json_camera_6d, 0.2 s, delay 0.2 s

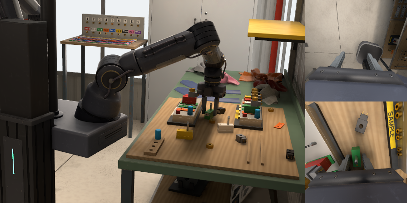R 239 43 1825, -5 96 27, 89 17 -43, 38. L -524 -177 2006, -5 96 27, 96 12 -25, 70. Base. Camera 562, 4 -96 -27
{"right": {"position": [0.239, 0.043, 1.825], "rotation": [0.456, -0.223, 0.862, 0.889, 0.165, -0.428], "gripper": 0.038}, "left": {"position": [-0.524, -0.177, 2.006], "rotation": [0.275, -0.250, 0.929, 0.960, 0.122, -0.251], "gripper": 0.070}, "base": [0.000, 0.000, 0.000]}

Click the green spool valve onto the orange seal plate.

{"right": {"position": [0.239, 0.044, 1.825], "rotation": [0.449, -0.224, 0.865, 0.892, 0.164, -0.421], "gripper": 0.000}, "left": {"position": [-0.524, -0.176, 2.006], "rotation": [0.274, -0.249, 0.929, 0.960, 0.123, -0.251], "gripper": 0.070}, "base": [0.000, 0.000, 0.000]}
